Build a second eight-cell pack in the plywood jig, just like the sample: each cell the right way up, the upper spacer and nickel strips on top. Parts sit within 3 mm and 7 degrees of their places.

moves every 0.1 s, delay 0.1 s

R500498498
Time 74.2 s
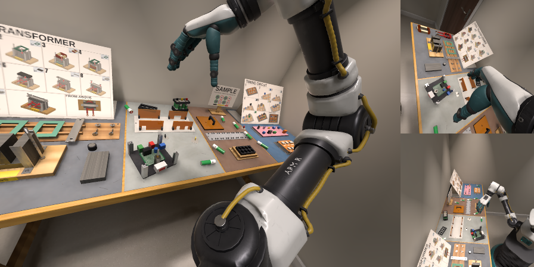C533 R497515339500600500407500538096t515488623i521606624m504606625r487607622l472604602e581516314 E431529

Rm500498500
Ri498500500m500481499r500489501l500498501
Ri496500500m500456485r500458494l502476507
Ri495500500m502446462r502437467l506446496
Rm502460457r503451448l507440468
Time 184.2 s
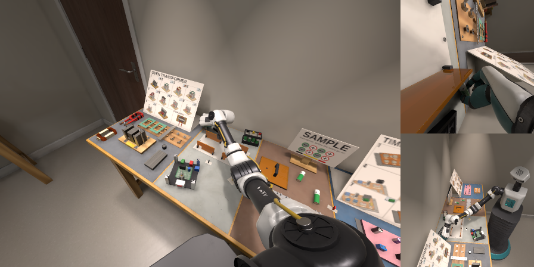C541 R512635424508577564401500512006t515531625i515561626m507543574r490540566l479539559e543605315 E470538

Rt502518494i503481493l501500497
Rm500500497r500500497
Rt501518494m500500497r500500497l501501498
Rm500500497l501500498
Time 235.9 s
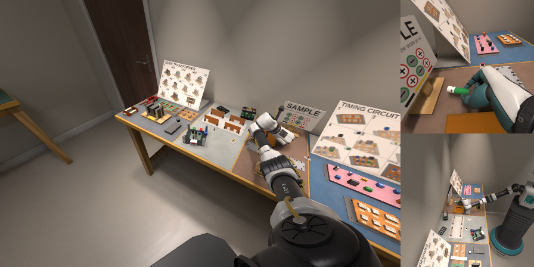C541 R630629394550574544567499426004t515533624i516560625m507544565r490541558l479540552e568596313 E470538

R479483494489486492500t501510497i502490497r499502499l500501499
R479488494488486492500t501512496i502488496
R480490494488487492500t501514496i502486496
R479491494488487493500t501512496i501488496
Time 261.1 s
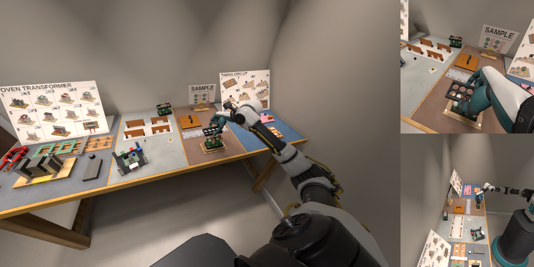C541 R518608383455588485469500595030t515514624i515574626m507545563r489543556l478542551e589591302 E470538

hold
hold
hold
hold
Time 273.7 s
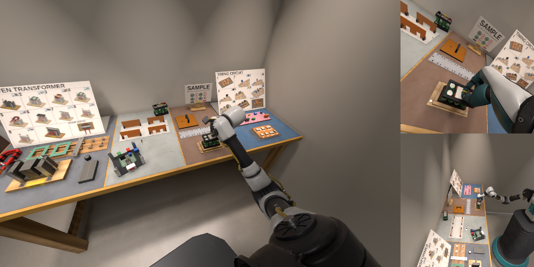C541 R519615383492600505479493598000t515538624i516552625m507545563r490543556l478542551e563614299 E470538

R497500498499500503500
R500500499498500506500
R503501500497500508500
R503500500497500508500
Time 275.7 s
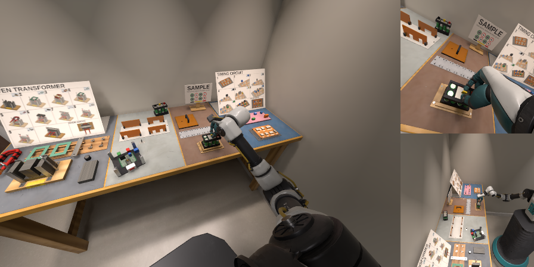C541 R519616383480598501480495598007t515531624i516561625m507545564r490542557l478541551e571609299 E470538

Rm500499506r500497504l501499503
Rt500498500m500500505r500498504l501499505
R500492499500501500500m500500505r500499505
R501480499i500499500r500501503l500500504
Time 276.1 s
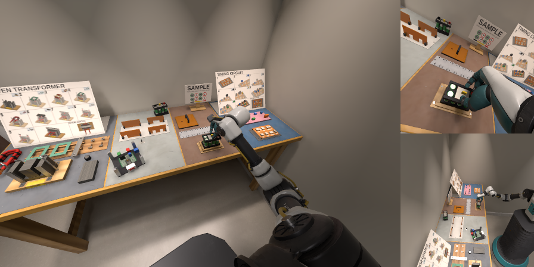C541 R519616383480598501480495598012t515528624i515567625m507543571r490540563l479539557e571609299 E470538

R506475502501506501500m499500502r500500502
R513482506502512502500
R518491509503517503500t500497500i500503500m500500501
R520497510503519504500
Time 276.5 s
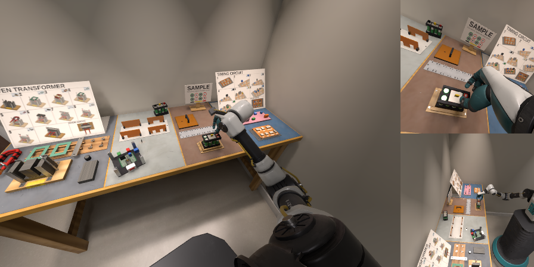C541 R522609385479598505491493599013t515527624i515566625m506543574r490540566l478539560e574606301 E470538

R520500510503519504500t500498500
R520502511503519503500
R519502510503519503500
R519503510503519503500
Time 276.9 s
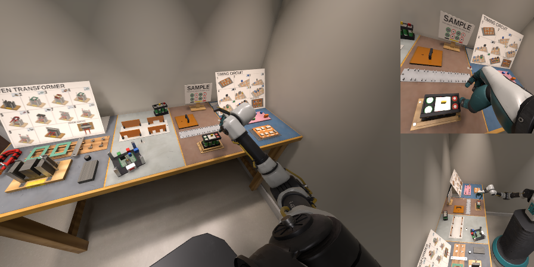C541 R531609390476596515519489598017t515524624i515569625m506544574r490540566l478539560e577605299 E470538

R519503510503519503500
R519503510503519503500
R520503510503520503500
R520503510503520503500
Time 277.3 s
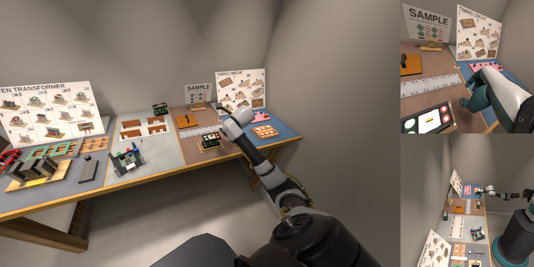C541 R539611395477594525545487588017t515524624i515569625m506544574r490540566l478539560e575607299 E470538

R518503510503519503500
R518504511504519503500
R519503510504519502500
R519503510503519502500
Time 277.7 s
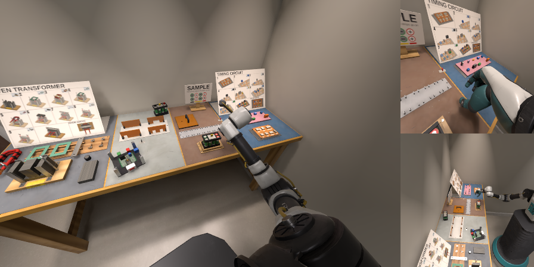C541 R547613401481592536568486572017t515524624i515569625m506544574r490540566l478539560e570610299 E470538

R519503510503518503500
R519503511503519503500
R519503510503519503500
R518503510503519503500
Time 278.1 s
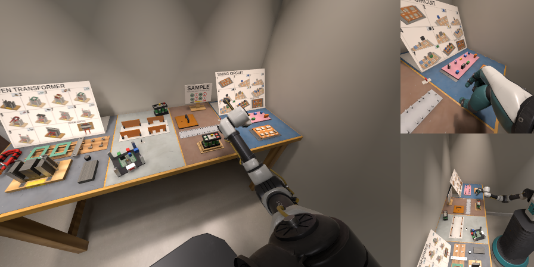C541 R557615406489589544587487548017t515524624i515569625m506544574r490540566l478539560e563610303 E470538

R518503510503519503500
R518503511503519503500
R519503511503519503500
R519503511503519503500
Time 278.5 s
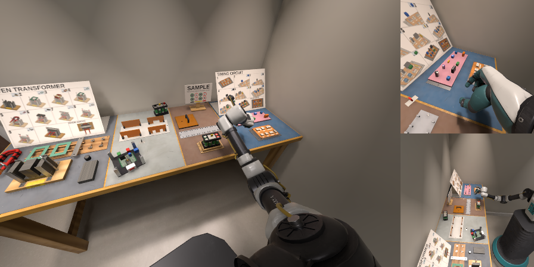C541 R564617411496587549596490526017t515524624i515569625m506544574r490540566l478539560e558609306 E470538

R519503511504519503500
R519502511504519503500
R518502511503519503500
R518503511503519503500
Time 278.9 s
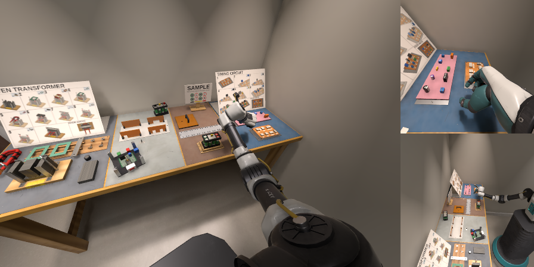C541 R572619416506585553600494499017t515524624i515569625m506544574r490540566l478539560e552605313 E470538

R514502508502515502500
R507500502501508501500
hold
R500497498501500500500
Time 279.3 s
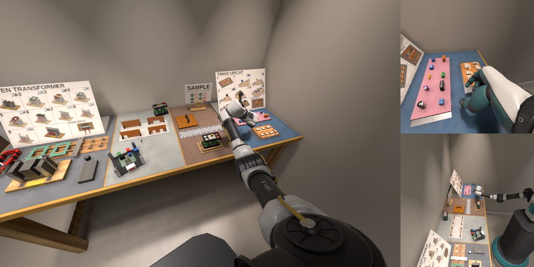C541 R577621419513584553598497481017t515524624i515569625m506544574r490540566l478539560e547599319 E470538

hold
B501500501
B505499511
B512497529
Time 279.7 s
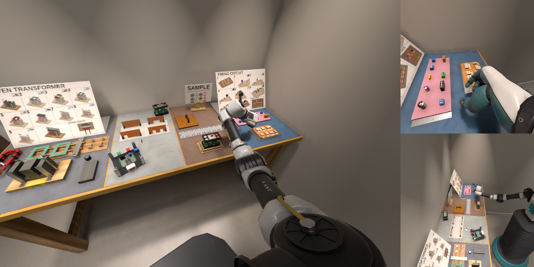C541 R577620419512584553598497482017t515524624i515569625m506544574r490540566l478539560e547599319 E470538

B519496545
B522495552
B520496547
B514497533
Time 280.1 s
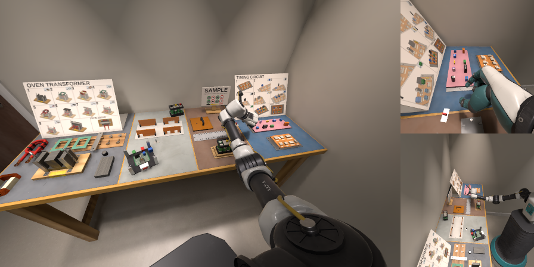C541 R577621419512584553598497482017t515524624i515569625m506544574r490540566l478539560e547599318 E470538

hold
hold
hold
hold
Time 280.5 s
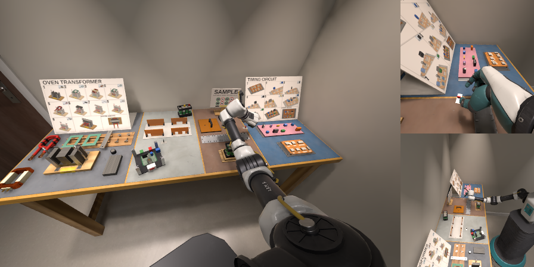C541 R578620419512584554598497482017t515524624i515569625m506544574r490540566l478539560e547599319 E470538

hold
hold
hold
hold
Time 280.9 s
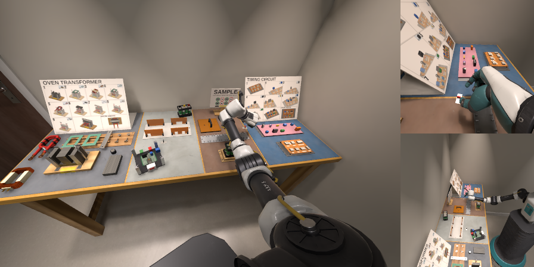C541 R577621419512584553598497482017t515524624i515569625m506544574r490540566l478539560e547599319 E470538

hold
hold
R500506501
R500512504
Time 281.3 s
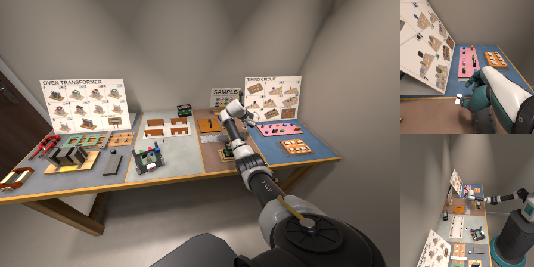C541 R577621419512584553598497482017t515524624i515569625m506544574r490540566l478539560e547599319 E470538

R500510503
R500502500
hold
hold
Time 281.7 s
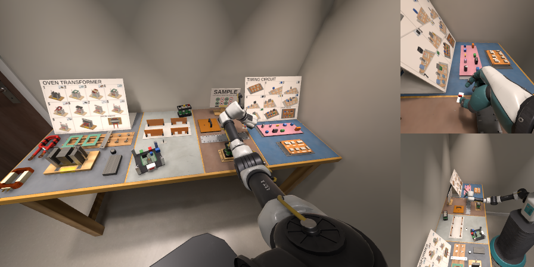C541 R578624420512584553598497482017t515524624i515569625m506544574r490540566l478539560e546598319 E470538

hold
hold
hold
R499497498
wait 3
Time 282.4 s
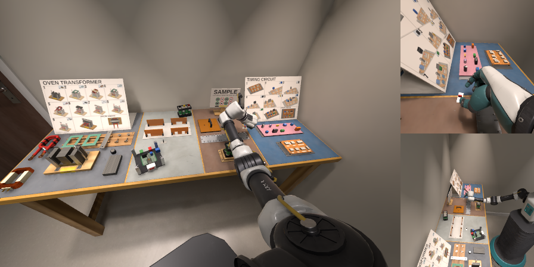C541 R577624420512584553598497482017t515524624i515569625m506544574r490540566l478539560e546598319 E470538

R500507502500501500500t500501500i500498500
R500515505500503499500t501506499i501494499m500500499r500500499l501500499
R500519506500503499500t500501500i500499500m499500500r500500501l501500500
R501515505t500504500i500496499m500500499r500500499l500500499
R501512503501501500500t499501501i499499501m500500501r500500501l500500501
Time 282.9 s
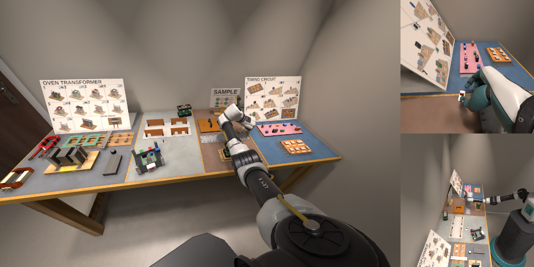C541 R578630422515584553598496479012t515527624i516566625m506543574r490540566l479539559e542596321 E470538

R501508502t500501500i500497500m500500501r500501500l500499500
R500504500t500499500i500501500r500500501
Rt500501500i500500499
Rt500501500i499501500
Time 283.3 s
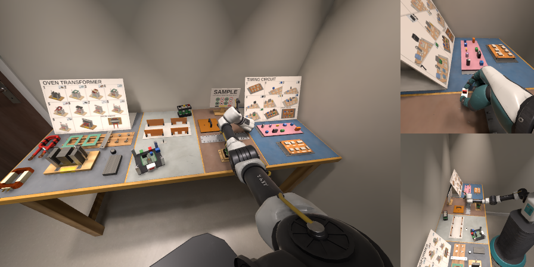C541 R578635424515583553597496478011t515528624i516564625m506543574r490540566l479539560e540593323 E470538

Rt500504500i500497500l500501500
Rt500504500
Rt500504500i500496500
Rt500504500i500496500
Ri500496500
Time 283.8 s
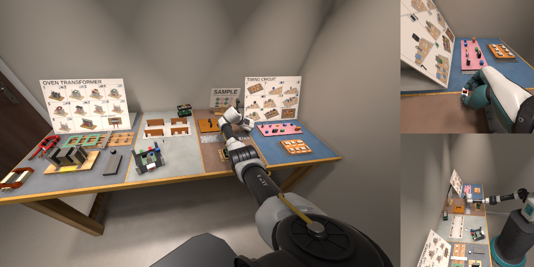C541 R578635424515583553597496478005t515532624i516562625m506544575r490540566l478539559e540593323 E470538

Rt500503500i501496500
Rt500504500i501496500
Ri501496500
Rt500504500i500496500
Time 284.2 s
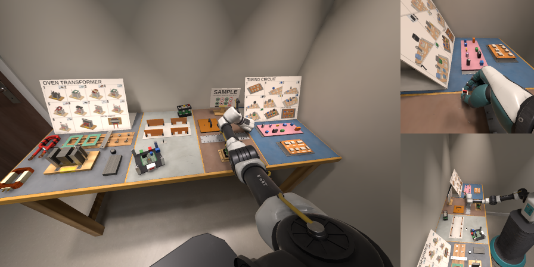C541 R578634424515583553597496478000t515537624i516556625m506544575r490540566l478539559e540593323 E470538

Rt500504500i500496500
Rt500501499i500498499
Rt500505498i501494498m500500498r500500498l501500499
Rt501509496i502490496m500500497r500500497l501500497
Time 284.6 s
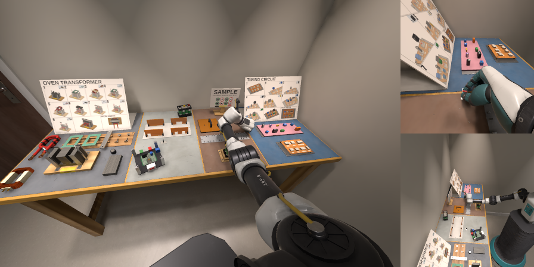C541 R578634424515583553597496478000t515538625i516555626m506544575r490540566l478539559e540593323 E470538

Rt501511496i502490496m500500497r500500497
Ri502490496m500500497r500500497l501500497
Ri501490496m500500497r500500497
Rm500500497r500500497l500500498
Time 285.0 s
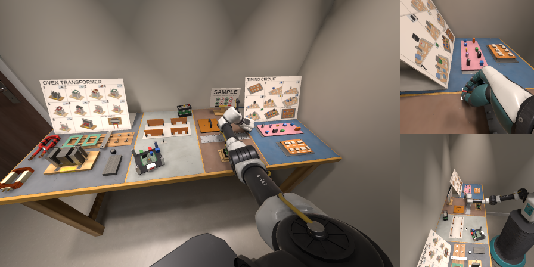C541 R578634424515583553597496478000t515539624i517553625m506544571r490540563l479539556e540593323 E470538

Rm500500497r500500497l500500498
hold
Rm500500497r500501497l500501498
R499491497500499500500
R496480495500497500500m500500497l500501498
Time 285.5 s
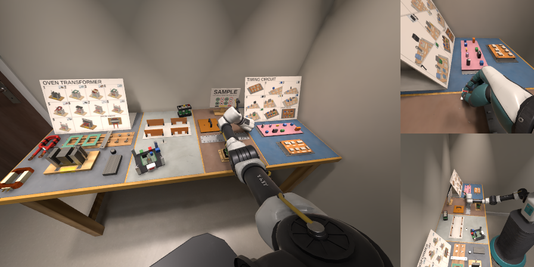C541 R578634424515583553597496478000t515539624i516553625m506544567r490540559l479540553e540593323 E470538

R491475492500493500500r500501499
R484479488500487500500
R480484485500483500500m500501498r500501499l500501499
R478486483501482500500
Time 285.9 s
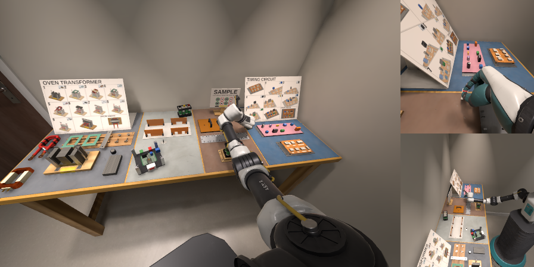C541 R574627422510583554599496488000t515539624i516553625m506544564r490541557l478541551e545600318 E470538

R476487483501481500500
R475488483500480500500r499501499
R475488483500480500500
R475489483500480500500
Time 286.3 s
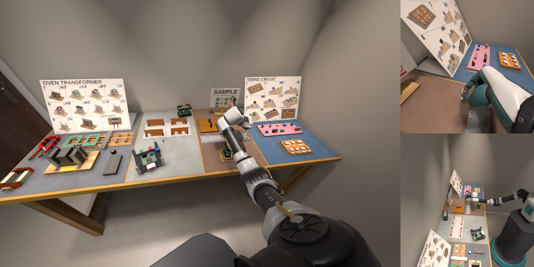C541 R564622415495583555599496515000t515539624i516553625m506545562r490542556l478542551e554609309 E470538

R475490483501480500500
R476489484501480500500
R475490484500480500500
R475489484500480500500
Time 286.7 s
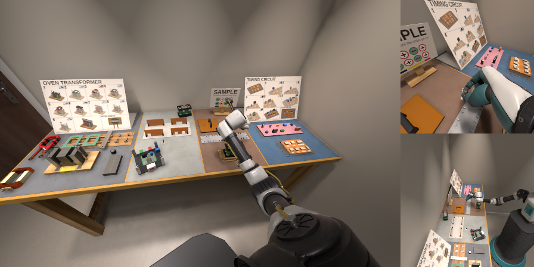C541 R553619409480583553591495542000t515539624i516553625m506545562r490542556l478542551e562612301 E470538

R475490483500480500500
R475489484501480500500
R475490484501480500500
R475489484500480500500
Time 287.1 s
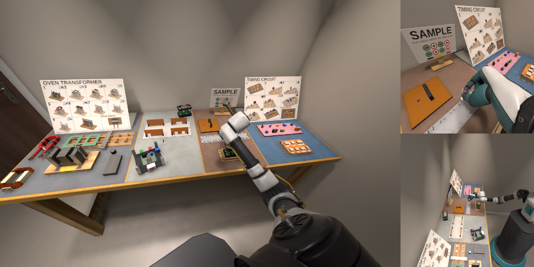C541 R543615402467583545575495565000t515539624i516553625m506545562r490542556l478542551e570612297 E470538

R475490484500480500500
R475489485500480500500
R474490485500480500500
R475489485500480500500
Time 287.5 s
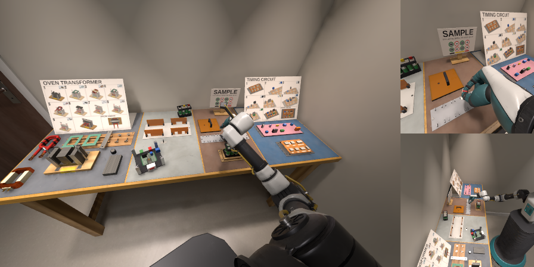C541 R532612396456583534554494584000t515539624i516553625m506545562r490542556l478542551e578608295 E470538

R474490484501480500500
R474489484501480500500
R474490485500480500500
R474489485500480500500
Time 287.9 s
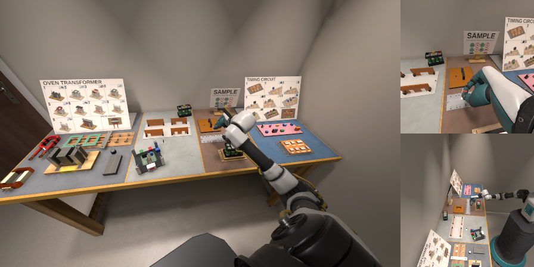C541 R521608389448583521528493596000t515539624i516553625m506545562r490542556l478542551e583604295 E470538

R474489485500480500500
R473489485501480500500
R473489485501480500500
R474490485500480500500
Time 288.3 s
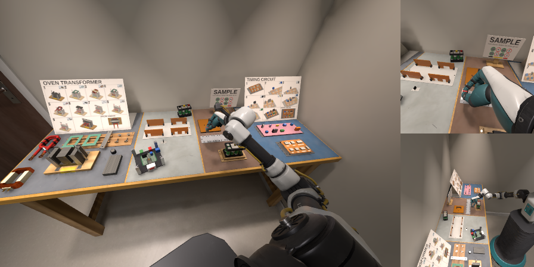C541 R510605383445583506500493600000t515539624i516553625m506545562r490542556l478542551e583602297 E470538

R474490485500480500500
R473490485500480500500
R476490487500483500500
R485493491500489500500
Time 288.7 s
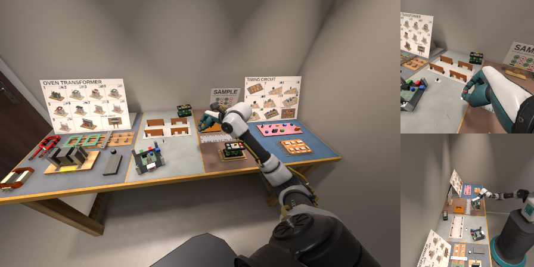C541 R500601376445583491472492596000t515539624i516553625m506545562r490542556l478542551e576604301 E470538

hold
hold
hold
hold
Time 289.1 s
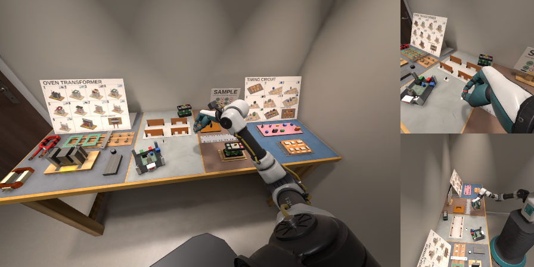C541 R496600374446583485463492593000t515539624i516553625m506545562r490542556l478542551e573604303 E470538

hold
R499499500
hold
hold
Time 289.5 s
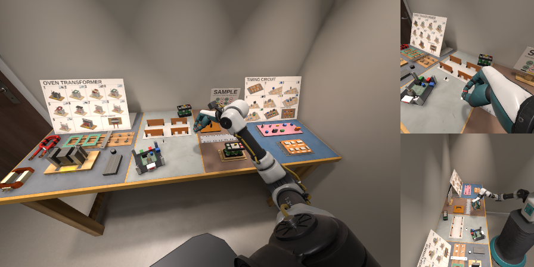C541 R496600374446583485463493593000t515539624i516553625m506545562r490542556l478542551e573605303 E470538

R499498499
hold
hold
B500499494
B499497480
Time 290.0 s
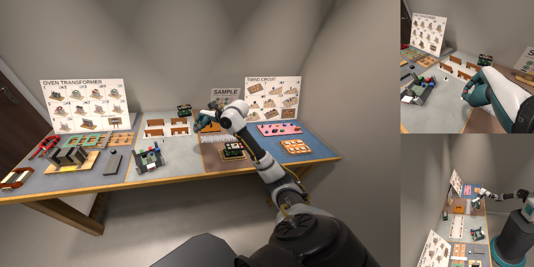C541 R496600375446583485463493593000t515539624i516553625m506545562r490542556l478542551e573605303 E470538

B499495463
B498493448
B498491438
B497490433
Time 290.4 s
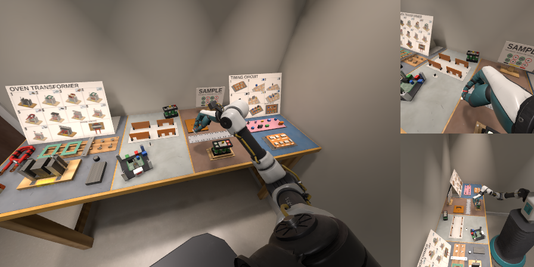C541 R497600375446583485463493593000t515539624i516553625m506545562r490542556l478542551e573605303 E470538

B498490433
B498491439
B498493450
B498495466
